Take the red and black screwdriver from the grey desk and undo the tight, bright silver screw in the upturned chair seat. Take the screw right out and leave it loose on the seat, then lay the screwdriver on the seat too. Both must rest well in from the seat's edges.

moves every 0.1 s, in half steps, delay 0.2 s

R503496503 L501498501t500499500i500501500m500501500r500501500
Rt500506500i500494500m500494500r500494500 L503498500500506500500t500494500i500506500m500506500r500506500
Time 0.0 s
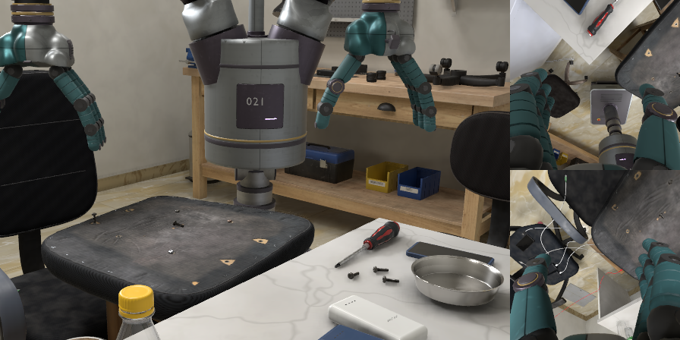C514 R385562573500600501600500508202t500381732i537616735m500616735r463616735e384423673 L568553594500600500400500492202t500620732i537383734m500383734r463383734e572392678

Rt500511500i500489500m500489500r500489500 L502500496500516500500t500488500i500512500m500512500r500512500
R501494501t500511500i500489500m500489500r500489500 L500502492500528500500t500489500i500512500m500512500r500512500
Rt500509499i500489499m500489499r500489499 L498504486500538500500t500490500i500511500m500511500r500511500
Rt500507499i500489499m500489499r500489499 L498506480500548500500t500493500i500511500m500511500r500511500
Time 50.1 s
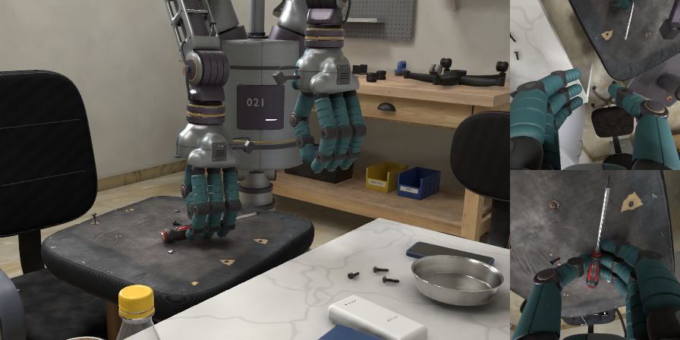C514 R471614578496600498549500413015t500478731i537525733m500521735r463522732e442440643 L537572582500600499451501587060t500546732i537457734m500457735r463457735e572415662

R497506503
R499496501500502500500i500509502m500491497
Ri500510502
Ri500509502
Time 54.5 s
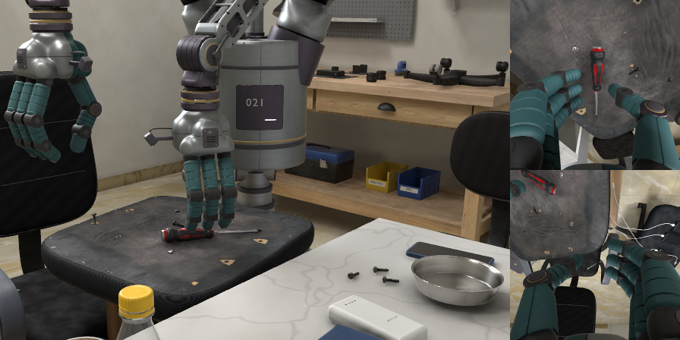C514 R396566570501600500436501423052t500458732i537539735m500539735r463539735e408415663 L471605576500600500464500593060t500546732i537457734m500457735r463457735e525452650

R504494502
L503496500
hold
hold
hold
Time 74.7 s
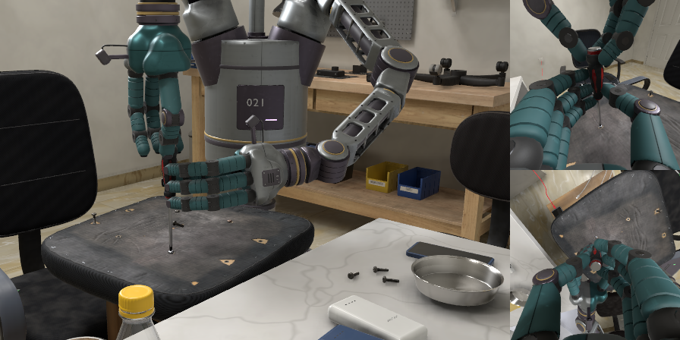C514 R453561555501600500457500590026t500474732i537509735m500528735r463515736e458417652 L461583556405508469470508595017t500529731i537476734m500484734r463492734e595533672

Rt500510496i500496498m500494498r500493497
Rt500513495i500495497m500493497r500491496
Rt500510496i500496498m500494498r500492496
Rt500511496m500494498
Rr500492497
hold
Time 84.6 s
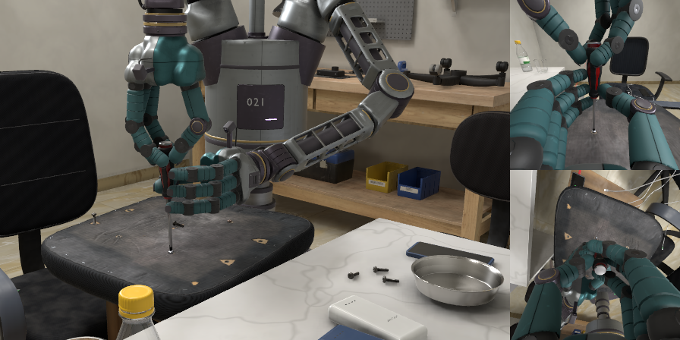C514 R455567553500600502404499528020t500484728i537496729m500532735r463501728e452425648 L457586558433498426426500567016t500521730i537473734m500477735r463484734e596551688

R497522505 L508520503e503500500
R496516504 L508518503e505492493
R496512504 L507514502e505488490
R496508504 L510512502e503488492
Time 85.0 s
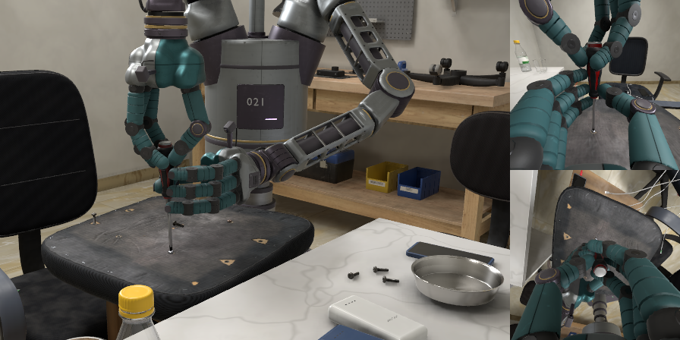C514 R455567553499600501403499526019t500485728i537496729m500533735r463501729e452423648 L457586558433498426426500567016t500521730i537473734m500477735r463484734e597549687

L508512503e502494496
Le499500499
hold
hold
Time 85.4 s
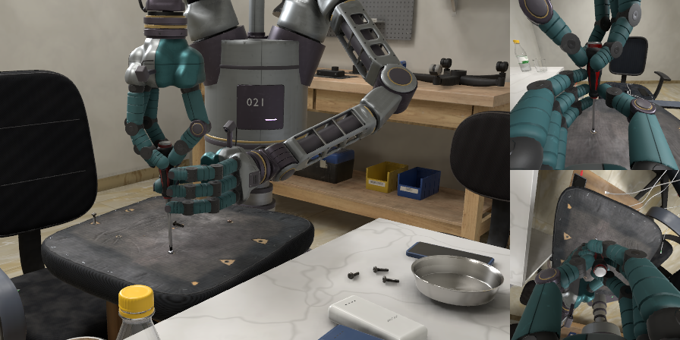C514 R455567553499600501403499526020t500485728i537496729m500533735r463501729e452423649 L457586558433499426426500567016t500521730i537473734m500477735r463484734e598547685

R496504504t500513495m500484496 L510510502e499498499
R496500504t500504498m500495499r500499500 Le500490492
R497498503t500499500i500501500m500501500r500501500 L508508500e501486489
R496498504i500502500m500501500r500502500 Le501486489
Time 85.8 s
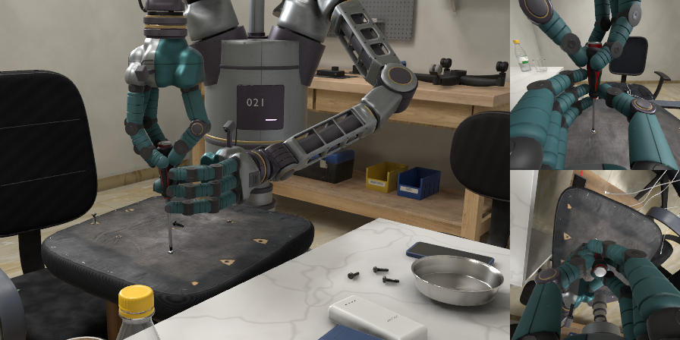C514 R455567553500600501403499526020t500484728i537496729m500533736r463501730e452422649 L457586558432499426426500568016t500521730i537473734m500477735r463484734e599545684

R496494504t500499500i500503500m500502500r500503500 L510506502
R494490503t500499499i500503500m500502499r500504500
R494484503t500494500i500509502m500505500r500511502
R497478503t500485501i500522503m500509499r500528503
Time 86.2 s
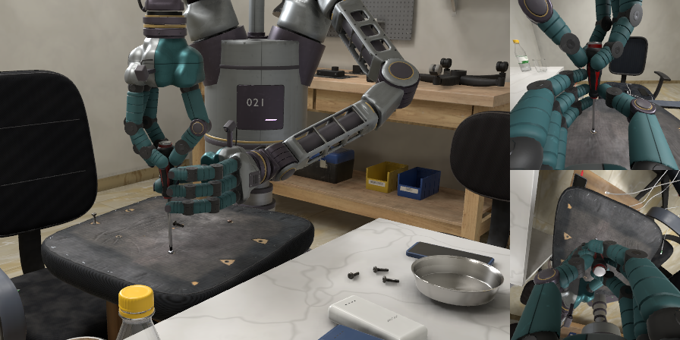C514 R455567553500600501403500526026t500481729i537498729m500535736r463502729e451421649 L457586558432499426426500568015t500521730i537473734m500477735r463484734e599543682

R497472503t500478502i500525504m500511500r500529503
R497474503499504499500t500478502i500524504m500506500r500532503
R496486504499532499500t500490502i500518503m500501500r500513502
R494496505500562500500t500501501i500512502m500497500r500503502e513508496
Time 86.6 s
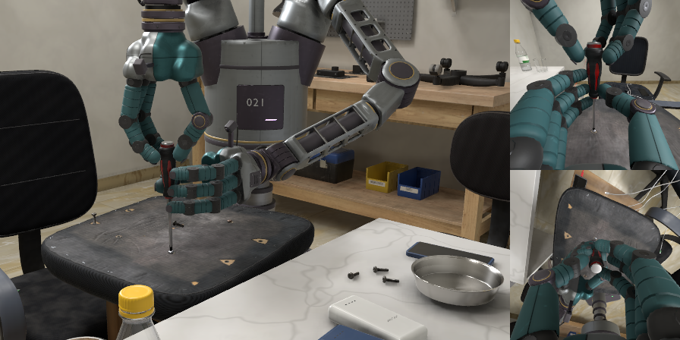C514 R454563554500600500403500526052t500464731i537520732m500544735r463529733e450418651 L458586558433499426426500567015t500520730i537472734m500477736r463484735e599543682

R493498504501574501500m500496500
R494498505501574501500t500505500m500495499r500497500
R495498507500574500500m500495500
R495498507500570500500t500501500m500495500
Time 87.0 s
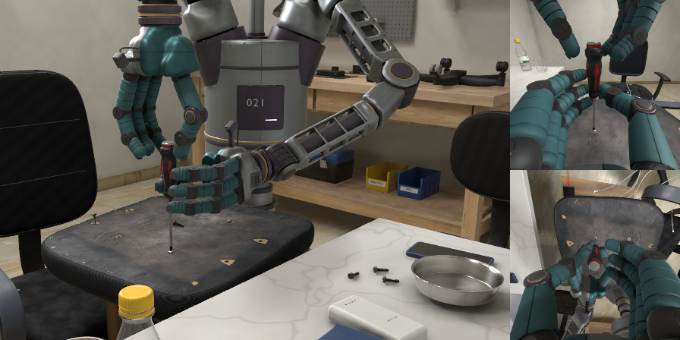C514 R453562554501600500425500566054t500460732i537535735m500542735r463537735e454418651 L458586558433499426426499567015t500520730i537472734m500477736r463484735e599543682

R497496505500542500500m500496500
hold
R501498501500500503500
hold
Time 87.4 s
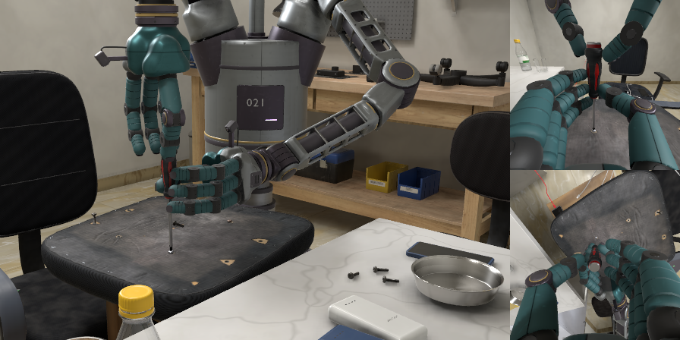C514 R452562555501600500458501591047t500462732i537535735m500537735r463536734e457417652 L458586558433499426426499567015t500520730i537472734m500477736r463484735e599543682

hold
R501492499t500503500i500497500m500497500r500498500
R502490496t500505500i500495500m500495500r500496500
Rt500505500i500495500m500495500r500496500
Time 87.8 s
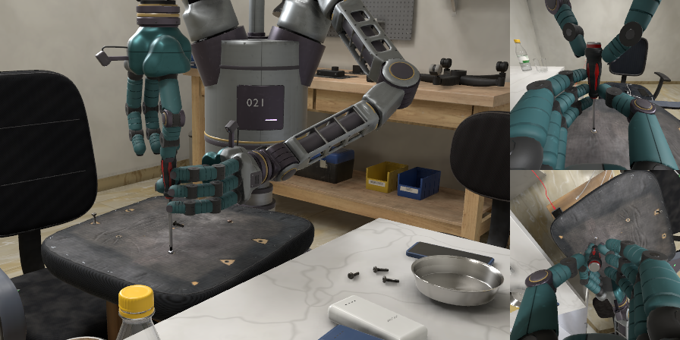C514 R452562555500600500457500590046t500462732i537535735m500536735r463536734e458417652 L458586558433499426426499567015t500520730i537472734m500477736r463484735e599543682

Rt500505500i500495500m500495500r500496500
Rt500505500i500495500m500495500r500496500
R501496501t500505500i500495500m500495500r500496500
Rt500505500i500495500m500495500r500496500
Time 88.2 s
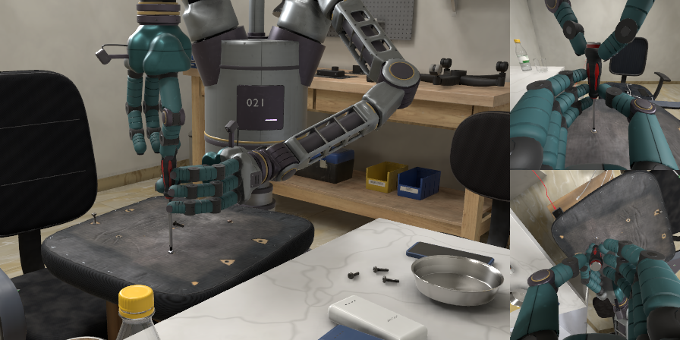C514 R452561554500600500457500590035t500467732i537529735m500530735r463531734e458417651 L458586558433499426426499567015t500520730i537472734m500477736r463484735e599543682

Rt500505500i500495500m500499500r500496500
Rt500505500i500495500r500496500
Rt500505500i500495500r500496500
Rt500505500i500495500r500496500
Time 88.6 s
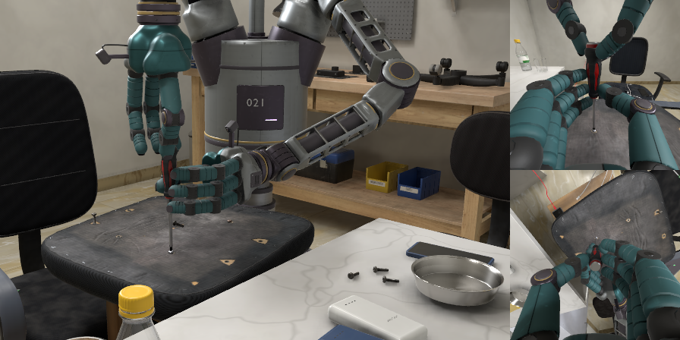C514 R452561554500600500457500590026t500473732i537523735m500527735r463526734e458417651 L458586558433499426426499567015t500520730i537472734m500477736r463484735e599543682

Rt500499500i500495500r500496500
Rt500499500i500495500r500496500
Ri500495500r500496500
Ri500495500r500496500
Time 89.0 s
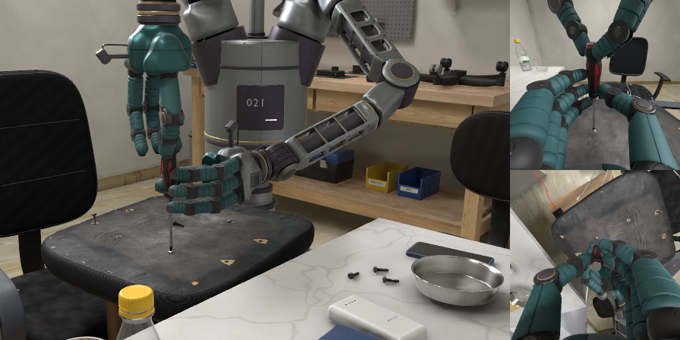C514 R452561554500600500457500590025t500475732i537518735m500528735r463522734e458417651 L458586558433499426426499567015t500520730i537472734m500477736r463484735e599543682

Ri500495500r500496500
Ri500495500r500495500
Rr500495500
Rr500494500
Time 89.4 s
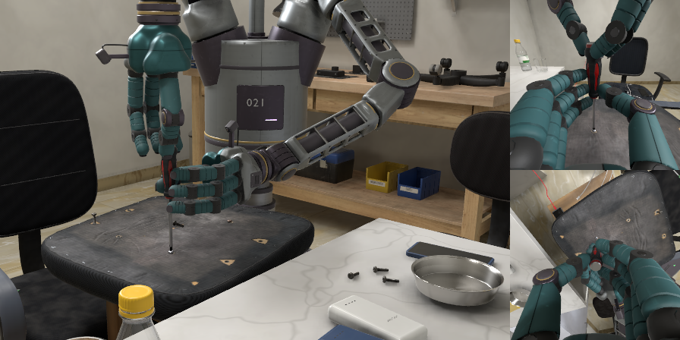C514 R452561554500600500457500590026t500474732i537512735m500528735r463518735e458417651 L458586558433499426426499567015t500520730i537472734m500477736r463484735e599543682

Rr500494500
Rr500493499
Rt500503499i500498499m500498499r500497498
Rt500508497i500496498m500495498r500495497
Rt500513495i500494497m500493498r500493496
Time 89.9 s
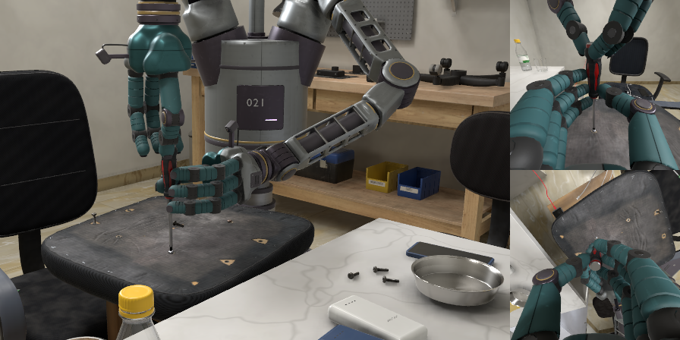C514 R452561554500600500457500590025t500474732i537509735m500527735r463515736e458417651 L458586558433499426426499567015t500520730i537472734m500476736r463484735e599543682

Rt500511496i500496498m500495498r500493497
Rt500508497i500498500m500495499
Rt500509497i500499500
Rt500510496m500494498r500492497
Rt500511496i500499499m500493498 Lt500488496i500507498m500509497r500508497e493496495
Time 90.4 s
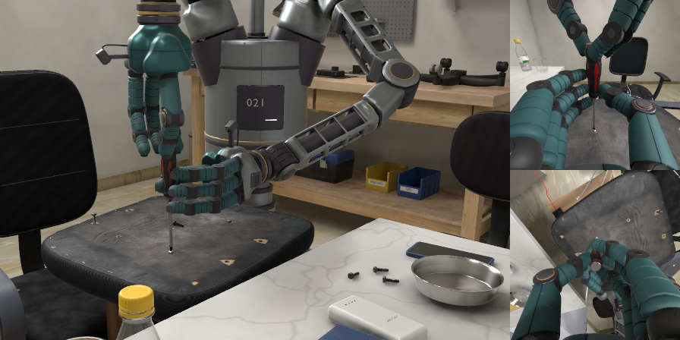C514 R452561554500600500457500590022t500476731i537504733m500527734r463515735e458417651 L458586558433499426426499567015t500520730i537472734m500476736r463484735e599543682

R501498504 L503504503t500499500i500501500m500501500r500501500e495488488
R503500506i500499500 Lt500501500i500499500m500499500r500499500e495490488
R503500506t500507498i500501501m500495499r500494498 Lt500502500i500499500m500499500r500499500
Rt500508497 L500500500500500497500t500501499i500498499m500498499r500498499e495488488
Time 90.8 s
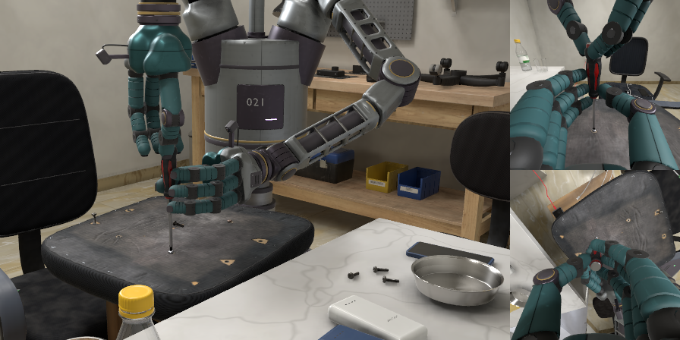C514 R453561554500600500457500590022t500476731i537503732m500527734r463514735e458417651 L458586558433499426426500567019t500522731i537470735m500475736r463482735e600541681

Rt500509497i500499500m500494498r500493497 L500498500500508497500t500502499i500497499m500497499r500497499e499470474
Rt500511496m500493498r500492497 L501496499500516500500t500508500i500493500m500493499r500488500
R501502504 L504498496500524500500t500511501m500495499r500488500
L504498496500528500500i500497500
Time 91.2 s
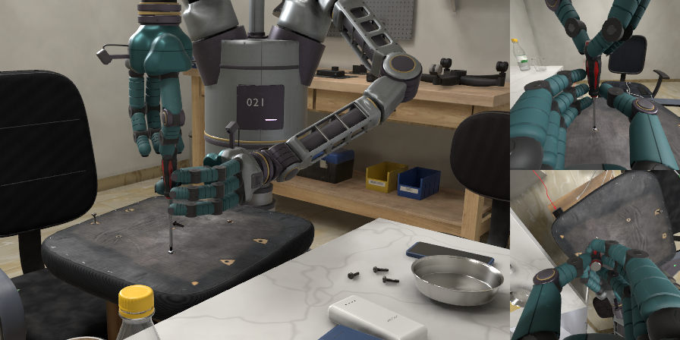C514 R453561554500600500457500590022t500477731i537503732m500527734r463514735e458417652 L458587558429499429429500571025t500525730i537467734m500472735r463478734e600536677

Rt500510496 L506496495501530499500t500504501i500501500
L503496495500530497500i500504500m500501500
L503496495500530497500i500505500
L500498494500530497500
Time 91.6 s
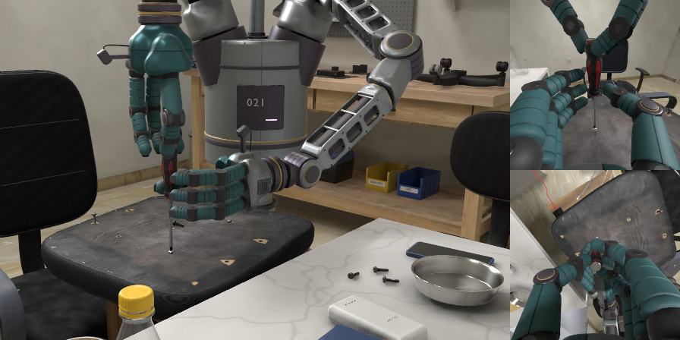C514 R453561554500600500457500590022t500477731i537502732m500527734r463514735e458417652 L459587558416499446446500584037t500533731i537465734m500469735r463469734e596519665

L500496494501530499500
L499496496501526499500
L500496497500520497500
L499496501500512497500
